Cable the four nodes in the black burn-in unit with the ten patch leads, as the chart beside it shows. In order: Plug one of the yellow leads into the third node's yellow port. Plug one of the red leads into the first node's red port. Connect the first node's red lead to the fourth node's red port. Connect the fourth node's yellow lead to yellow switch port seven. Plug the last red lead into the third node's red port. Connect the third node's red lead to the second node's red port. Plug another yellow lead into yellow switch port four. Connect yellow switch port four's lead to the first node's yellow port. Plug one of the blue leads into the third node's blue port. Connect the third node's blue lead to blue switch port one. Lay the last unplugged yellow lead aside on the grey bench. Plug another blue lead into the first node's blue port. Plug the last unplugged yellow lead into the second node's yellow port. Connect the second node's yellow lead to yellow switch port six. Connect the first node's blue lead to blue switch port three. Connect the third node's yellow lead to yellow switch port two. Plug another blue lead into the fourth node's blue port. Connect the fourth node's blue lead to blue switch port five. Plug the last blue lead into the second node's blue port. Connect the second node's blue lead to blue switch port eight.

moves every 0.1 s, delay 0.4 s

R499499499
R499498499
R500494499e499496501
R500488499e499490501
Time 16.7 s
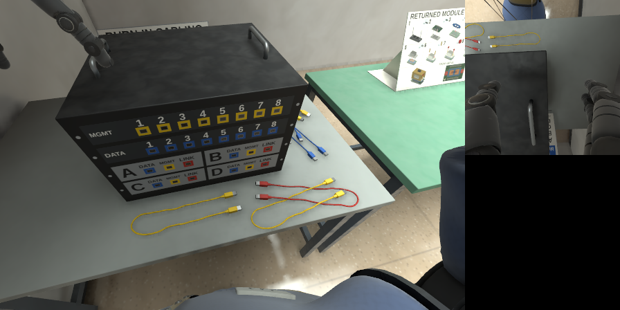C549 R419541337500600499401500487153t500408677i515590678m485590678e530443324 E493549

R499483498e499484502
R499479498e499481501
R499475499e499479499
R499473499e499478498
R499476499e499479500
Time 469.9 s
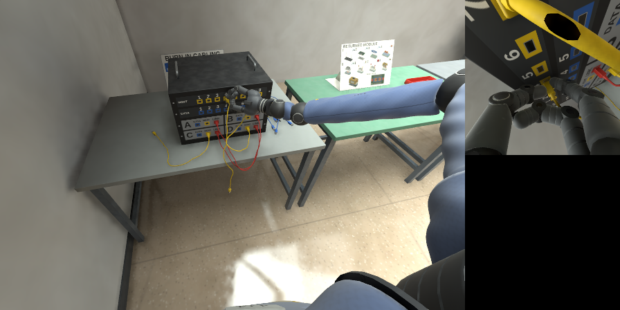C546 R494627462419513557482587454000t500497668i515522678m485475619e640562356 E486546

hold
hold
Rt500486503i500510500
Rt500489500i500511499
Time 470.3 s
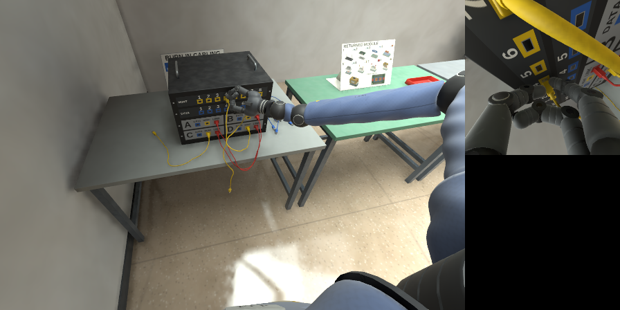C546 R494628460419512558481587455000t500495668i515521678m485475619e641562355 E486546

Rt500489500
Rt500492499i500507500
Rt500498500i500499501
R499499499t500501500i500496501
Rt500503500
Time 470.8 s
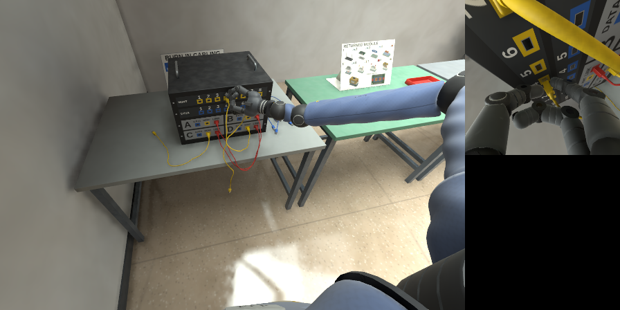C546 R494627460419512558481587455000t500487670i515526677m485475619e641562355 E486546

Rt500503500
hold
Ri500499500
hold
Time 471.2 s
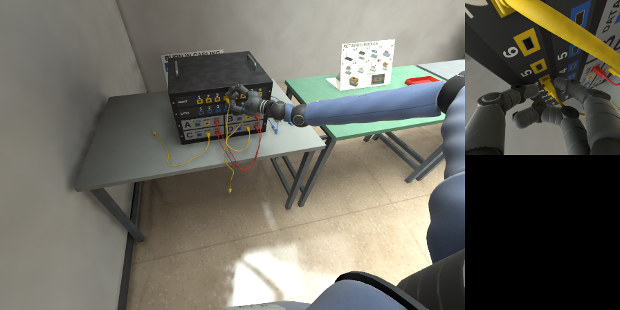C546 R494627460419512558481587455000t500482669i515531678m485475619e641562355 E486546

hold
R500498494496502502500
R501498490491504504500
R501498488489504505500
R501498490490504505500
R500499494
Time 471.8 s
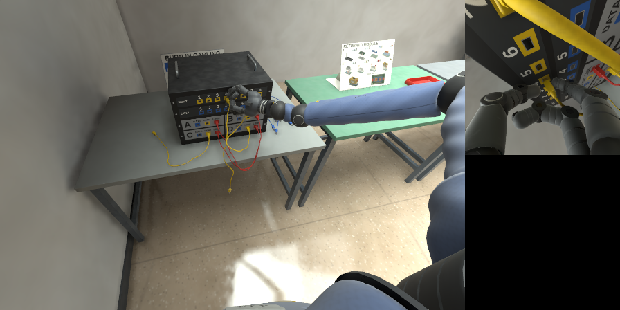C546 R494627460419512558481587455000t500485669i515527678m485475619e641562355 E486546

R499498497498501501500
hold
hold
hold
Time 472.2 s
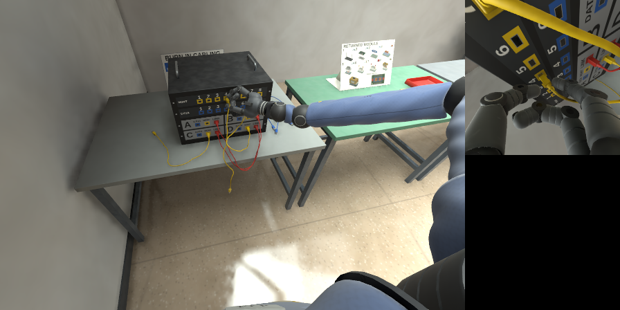C546 R494627457421515560474580446000t500485669i515527678m485475619e644562353 E486546

Rt500509499i500492500
Rt500516496i500481493
Ri500481493
Rt500508498i500482493
Rt500513492i500482492
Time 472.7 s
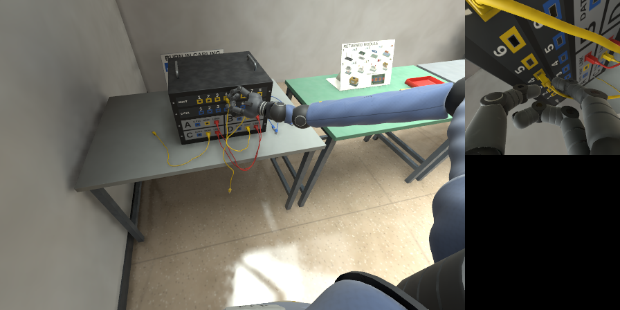C546 R495627456422516561471577443000t500485669i515527678m485475619e644562352 E486546

Rt500516491
Rt500518489
Rt500519488
Rt500519488
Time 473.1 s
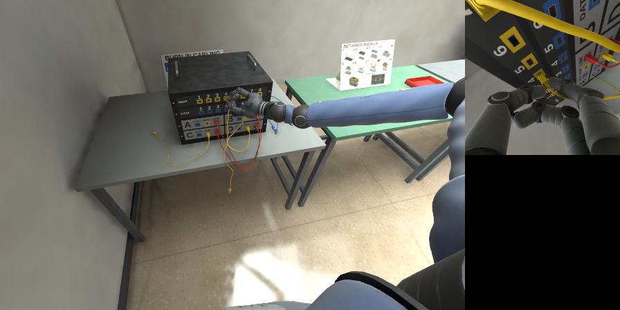C546 R495627456422516561471577443000t500495668i515519676m485475619e644562352 E486546

Rt500518489
hold
hold
R499498500e500505500
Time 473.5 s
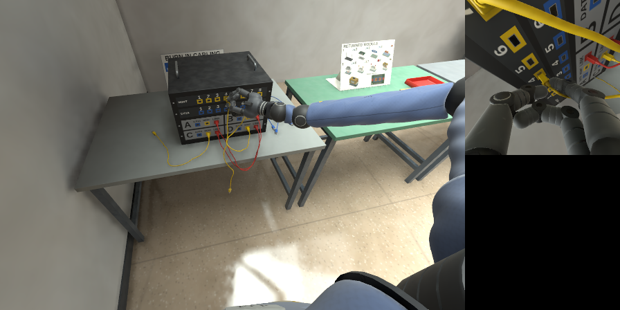C546 R495627456422515561471577444000t500499667i515522677m485475619e644562352 E486546

R499497502
R499497502
hold
hold
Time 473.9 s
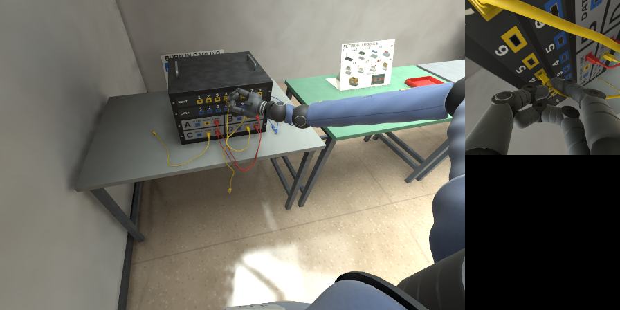C546 R495627456422515561471578444000t500500668i515523677m485476619e644563352 E486546

hold
R498498504
R497498506
R498498506
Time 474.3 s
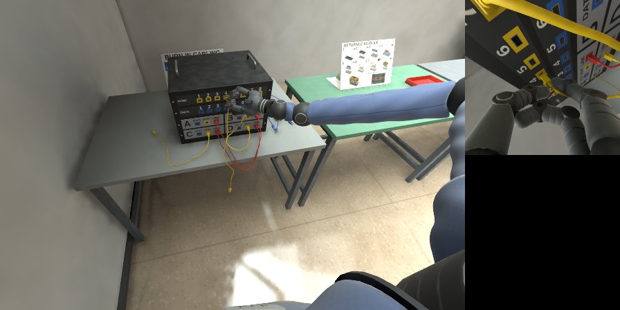C546 R495625457422516561471577443000t500502667i515525677m485476620e644562352 E486546

Rt500496498
R498498505t500492500
Rt500489501
Rt500494499
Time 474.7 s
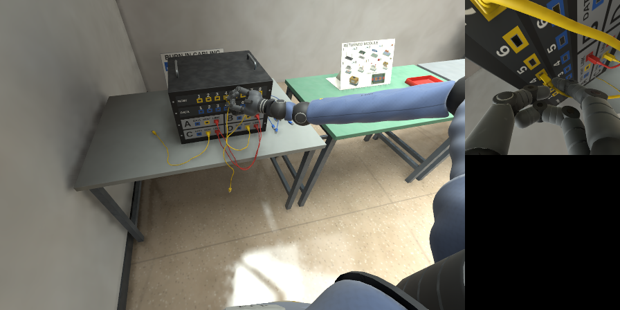C546 R494625457422516560472577443000t500503666i515526677m485476620e644562353 E486546

R498496505t500502496
R498496504t500513493
R498496504
hold
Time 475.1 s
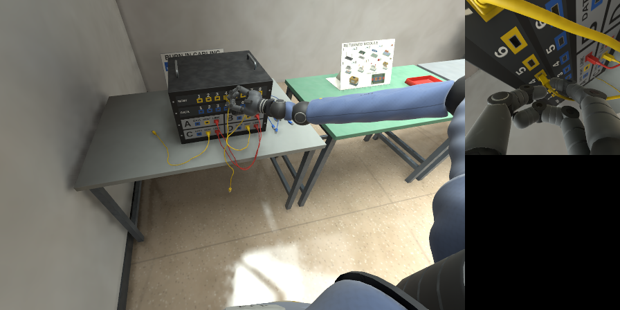C546 R494626458422517560472577442000t500496666i515522675m485475619e644562353 E486546

Rt500510495i500481493
Ri500480493
hold
R498498503
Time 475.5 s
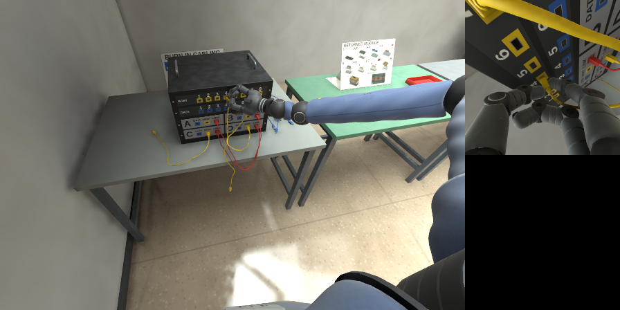C546 R494626459422516561472577443000t500494666i515520675m485475619e643562353 E486546

R498497505
R498497506
hold
hold
hold
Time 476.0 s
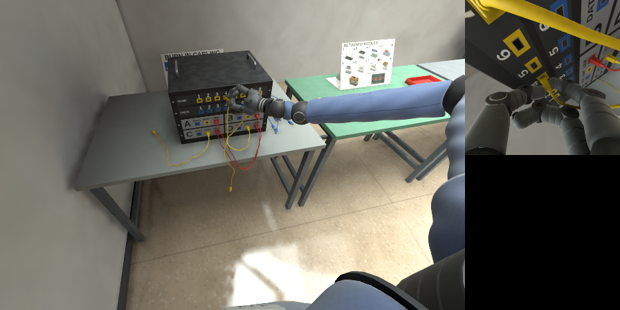C546 R494626459422516561472577443000t500495666i515521675m485475619e643562354 E486546

R498497502
R498497502
R498497504
R497496507
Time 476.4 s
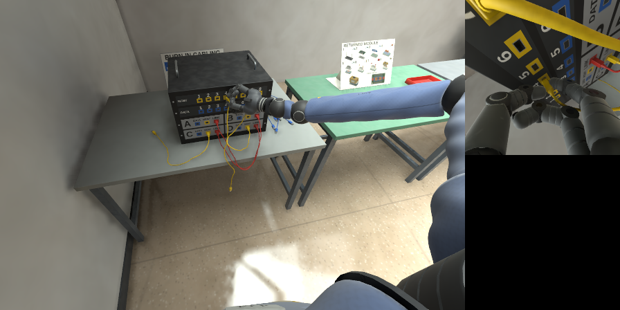C546 R494626460422516561472577443000t500495665i515521676m485475619e643562354 E486546

hold
R498497506
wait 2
R498497506
R498496507
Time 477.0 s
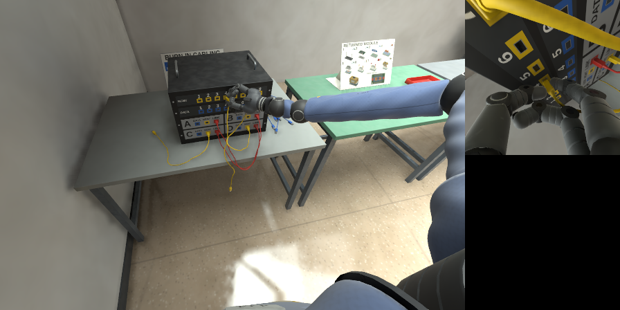C546 R494625461422516560472577443000t500496665i515522676m485475619e642562355 E486546

R498497507
hold
R498497504
hold
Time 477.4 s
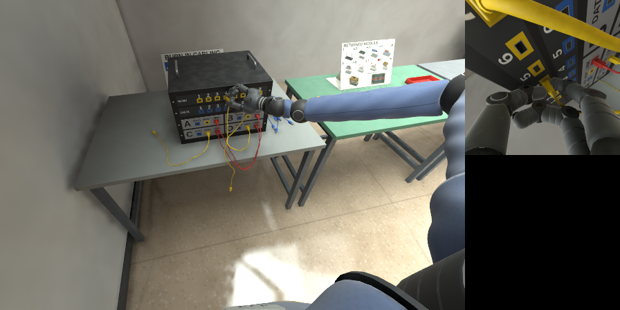C546 R494625462422516560472577443000t500496665i515522676m485475619e642562355 E486546

R498497504
R497496506
R497496508
hold
R497497507
hold
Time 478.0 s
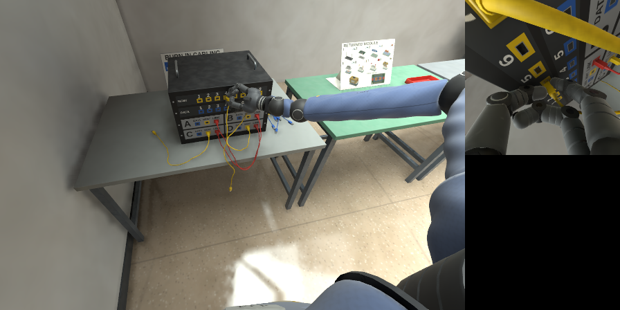C546 R494625463422516560472577443000t500497664i515523676m485475619e642562355 E486546

hold
R497497508
R497496510
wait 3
R499500500
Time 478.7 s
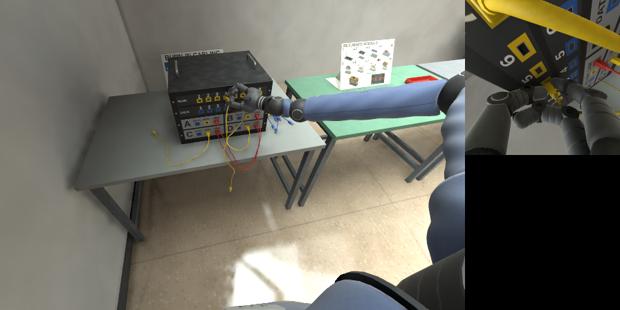C546 R493625463422516561472577443000t500498664i515524676m485475619e641562356 E486546

R501502493e504499497
R501502492
Rt500508495i500479492
Rt500510494i500481492
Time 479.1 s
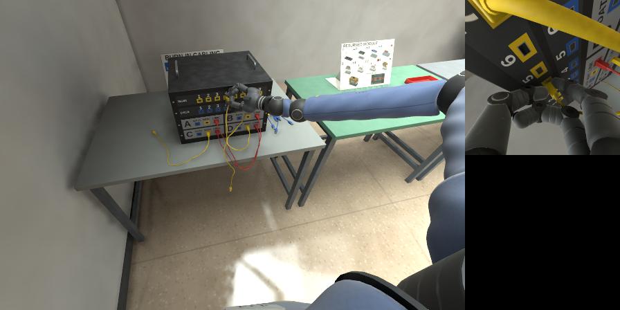C546 R493625464422516561471577444000t500499664i515525676m485475619e641562356 E486546

hold
hold
Rt500485503i500509500
Rt500487502i500513501
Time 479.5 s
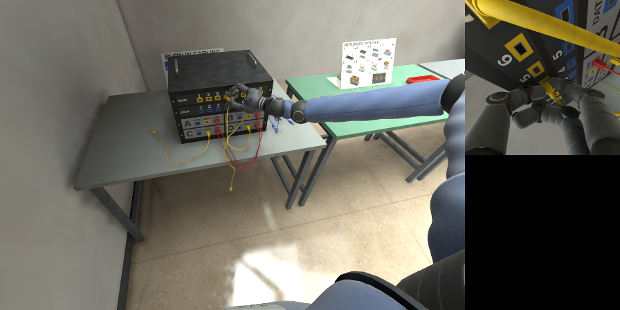C546 R494625461422515561471578444000t500495665i515521677m485475619e642561354 E486546

Rt500489499i500514501
Rt500495500i500508501
Rt500500501i500498500
Rt500502502i500494500
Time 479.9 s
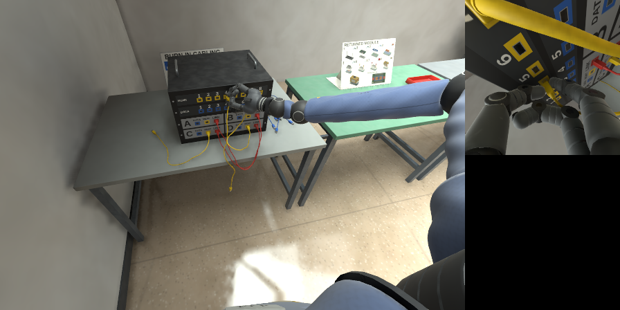C546 R494626461422515561471578444000t500490666i515523676m485475619e642561354 E486546

Rt500505501
Rt500507498i500496500
Rt500503500
Rt500499501i500499501
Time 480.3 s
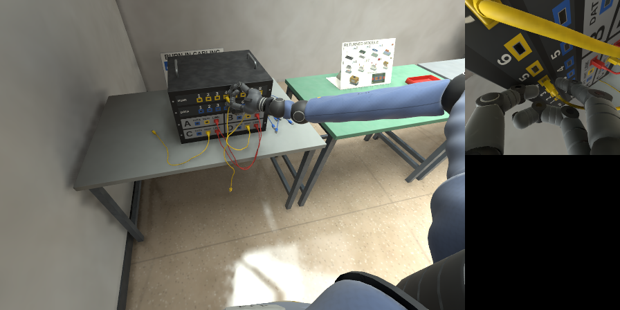C546 R494625461422515561471577444000t500482667i515533678m485475619e642561354 E486546

hold
Rt500497501
R499498498
R499499494
R500499490500499500500
R501499488
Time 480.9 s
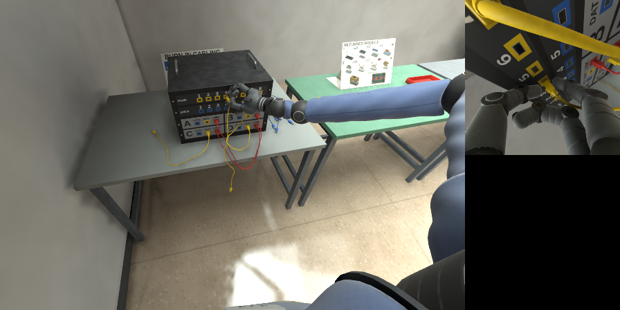C546 R494626461422516561471577443000t500486668i515527678m485475619e642561354 E486546

R501498488
hold
R499498497
hold
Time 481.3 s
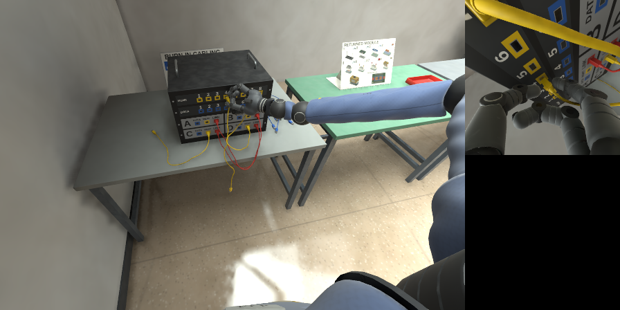C546 R495626458422516560472577443000t500485668i515527678m485475619e643561353 E486546

hold
hold
Rt500508500i500494500
Rt500516497i500481494
Ri500481494
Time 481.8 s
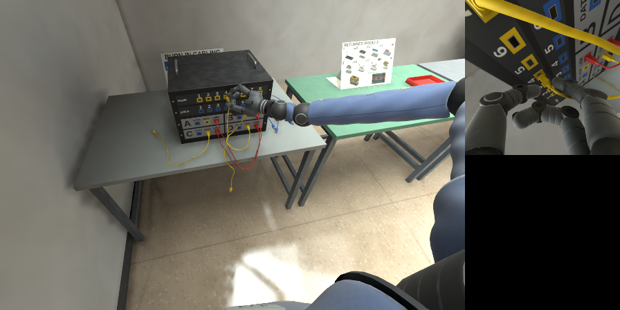C546 R495626456422516560472577443000t500485668i515527678m485475619e645562352 E486546

Ri500482493
Rt500513492i500482492
Rt500516491
Rt500518490i500482493
Rt500520489
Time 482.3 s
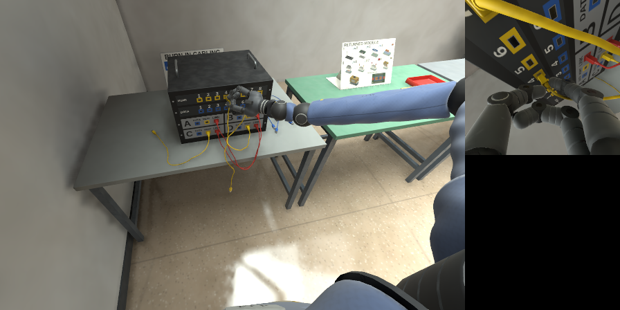C546 R495626456422516560472577443000t500495668i515520677m485475619e645562352 E486546

hold
hold
hold
hold
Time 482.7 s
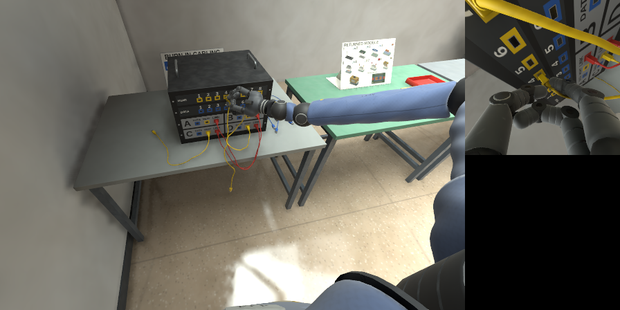C546 R495626456422516560472577443000t500498668i515522677m485475619e645562352 E486546

R498498501
R498497503
hold
hold
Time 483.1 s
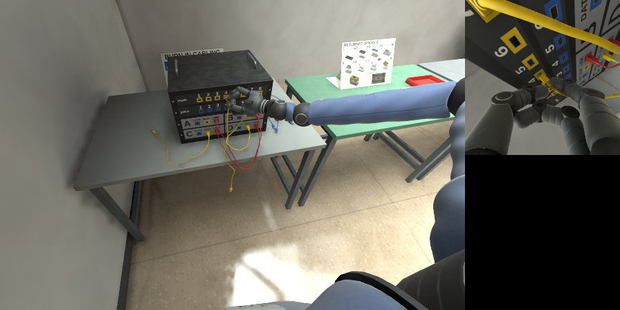C546 R495625456422515560472577443000t500500668i515523678m485476619e645562352 E486546

R498498502501500500500
hold
hold
R498497504
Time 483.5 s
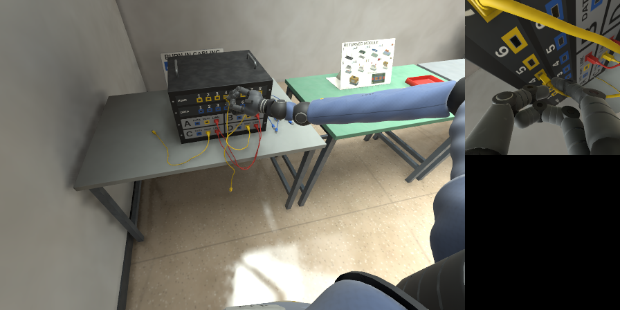C546 R495625457421516560472577443000t500501668i515525678m485476619e645561353 E486546

R498496507
hold
R498497506t500498498
Rt500494499
Rt500490500
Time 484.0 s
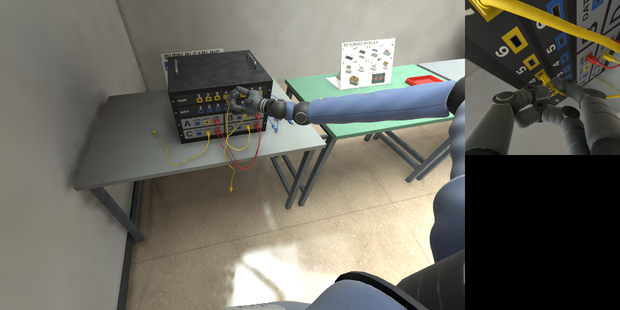C546 R494625457421516560473577443000t500502667i515526678m485476620e644561353 E486546

Rt500494499
R498496505t500501497
R498496503t500511493
hold
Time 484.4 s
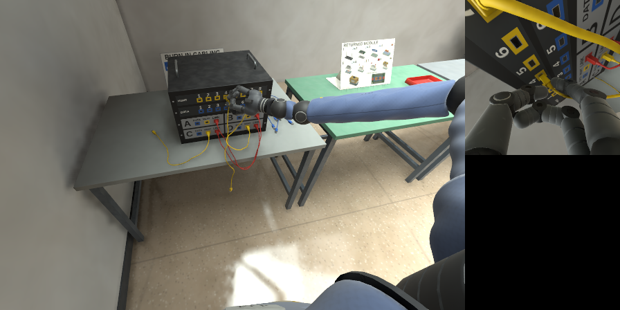C546 R494625458421516559473577442000t500497666i515523677m485475619e644561353 E486546

R499496502
hold
Ri500482493
hold
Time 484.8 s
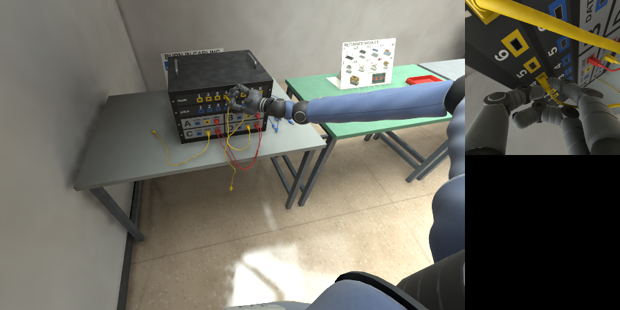C546 R494625459421516560472577443000t500493666i515519676m485475619e644562353 E486546

R498497503
R498497506
R498497507
hold
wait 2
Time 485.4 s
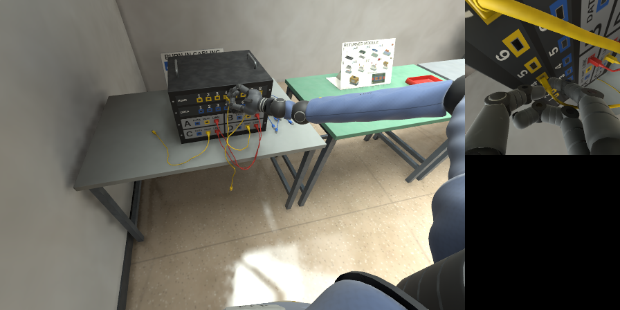C546 R494625459421516560472578443000t500494665i515520676m485475619e643562353 E486546

hold
R498497504
R498496506
R498496506
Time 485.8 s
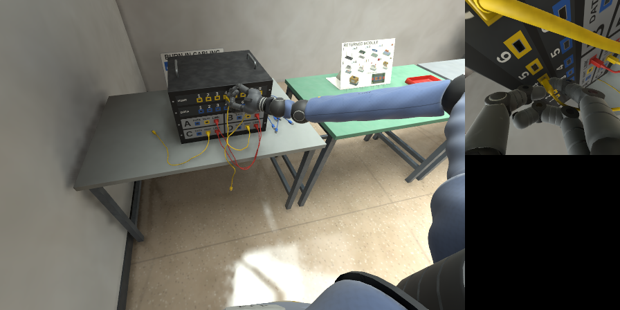C546 R494625460421516560472578443000t500495664i515521676m485475619e643562354 E486546

hold
hold
hold
R499496505
R498496507
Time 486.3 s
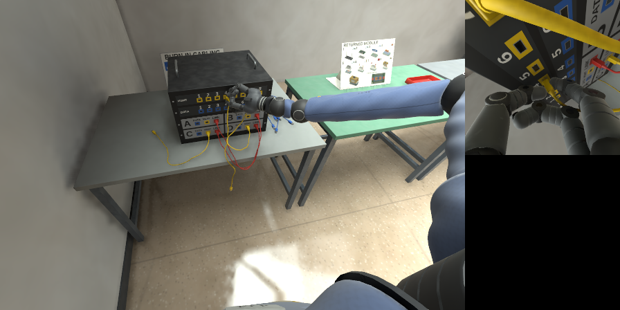C546 R494625461421516560473577443000t500496664i515522677m485475619e642562355 E486546

R498496507
hold
R499496504
hold
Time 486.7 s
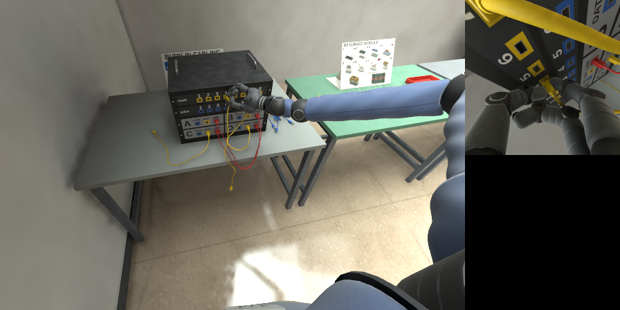C546 R494625462421516560473577443000t500496663i515523677m485475619e642562355 E486546

hold
R498496506
R497496507
hold
R498497506
hold
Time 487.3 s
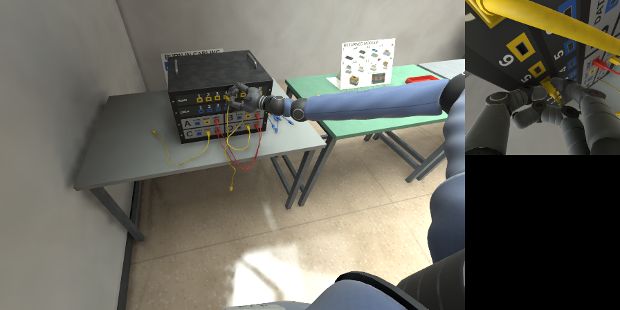C546 R494625462421516560473577443000t500497663i515523677m485475619e642562355 E486546

hold
R497496507e494497505
R497495509e494496505
Re496501503
R497496508
hold
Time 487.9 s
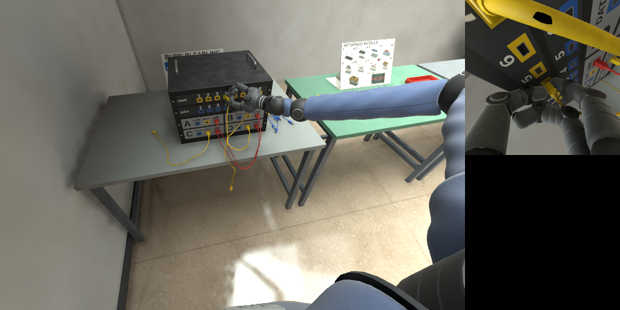C546 R493625463421516560472578443000t500497663i515524677m485475619e641562356 E486546

hold
R499499500
R500501494
R500501493
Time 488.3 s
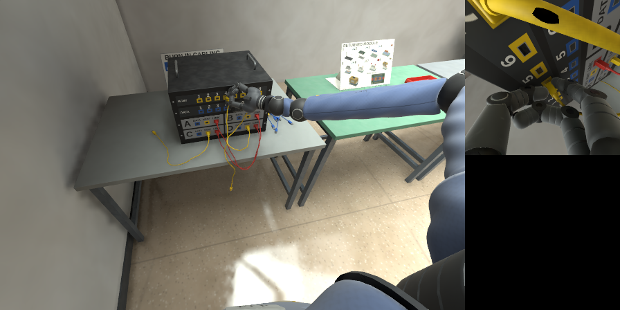C546 R493625464422516560472578443000t500499662i515525677m485475619e641562356 E486546

hold
hold
hold
Rt500491502i500507500
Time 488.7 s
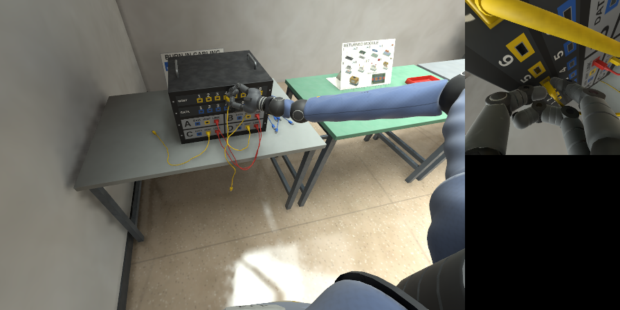C546 R494626462422515560472578444000t500496664i515522677m485475619e642562354 E486546

Rt500486503i500512500
Rt500487501
Rt500490502i500510500
Rt500496501i500501501
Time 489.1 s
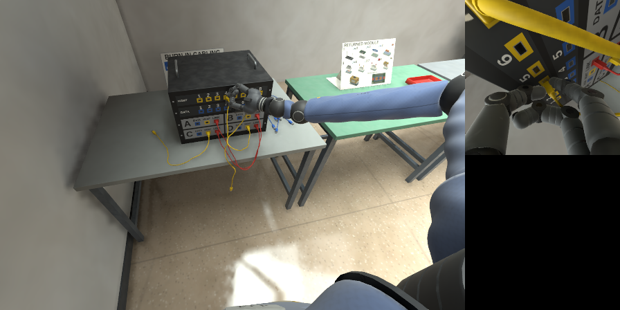C546 R494626461422515560472578444000t500495664i515521677m485475619e642562354 E486546

Rt500500499i500497501
Rt500504498i500495500
Rt500507497i500496500
Rt500509497
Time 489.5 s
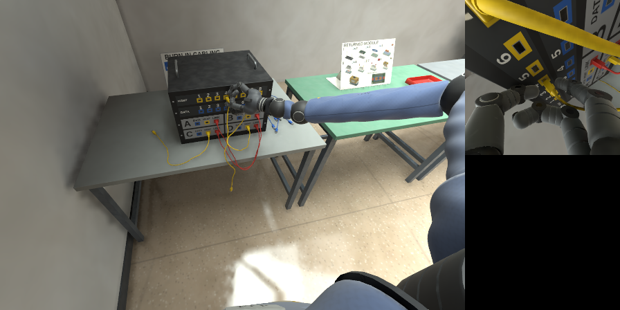C546 R494626461421515560472578444000t500482666i515533677m485475619e642562354 E486546

Rt500504500
Rt500498503
Rt500494504
Rt500495504
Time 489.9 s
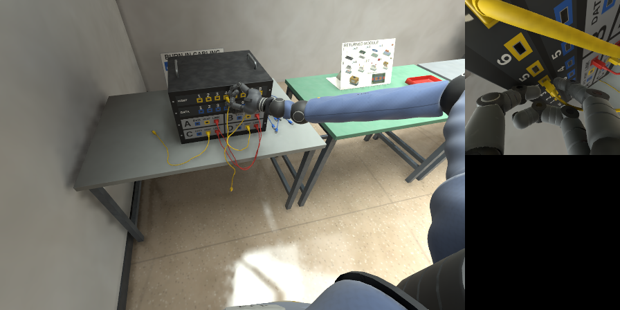C546 R494626461422515560472578444000t500487664i515529678m485475619e642562354 E486546

Rt500497503
Rt500497501
R499498498502500497500t500497499
R499499497504500495500t500496498
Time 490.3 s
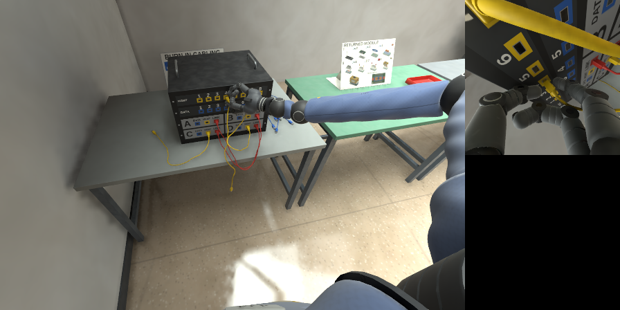C546 R494626461421515560472578444000t500486667i515528678m485475619e642562354 E486546

R499499495505501493500t500497497
R499499494505501493500t500501500
R499499494506500493500t500502502
R499500494506500493500e498495502
R499499495505501493500t500501502
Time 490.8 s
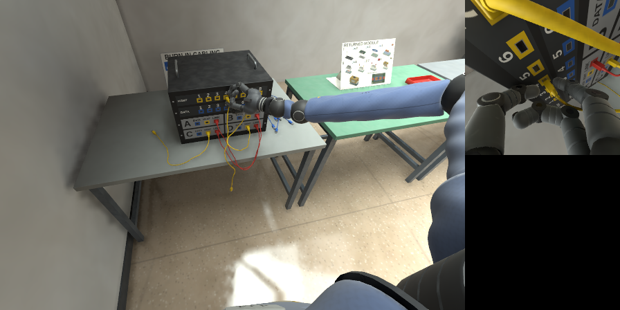C546 R494626461422516561475580446000t500483667i515528678m485475619e642562354 E486546

R499498496505501494500
R499499496503500496500t500500501
hold
hold
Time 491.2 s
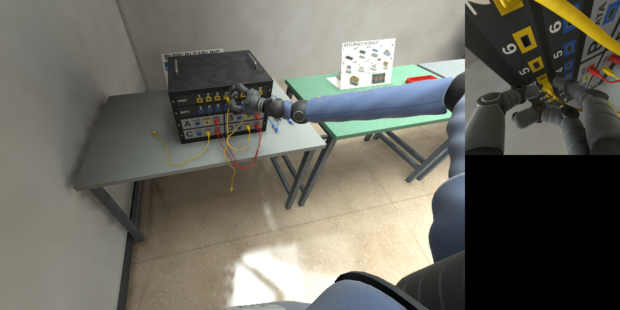C546 R494626459424519563483587453000t500483667i515528678m485475619e643559354 E486546

hold
Rt500518496i500489500
Ri500481494
Rt500516496i500481493
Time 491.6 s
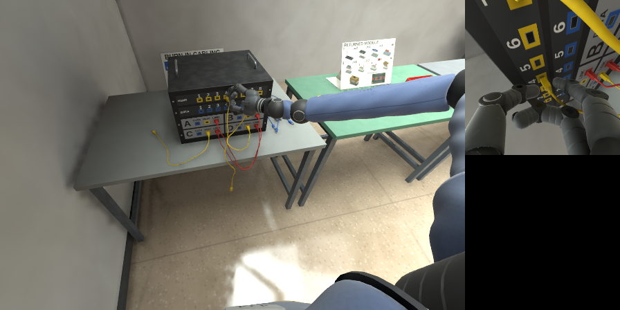C546 R494626458426521564488590457000t500483669i515528678m485475619e643558354 E486546

Rt500511495i500482493
Rt500516490
Ri500481493
hold
Rt500514491
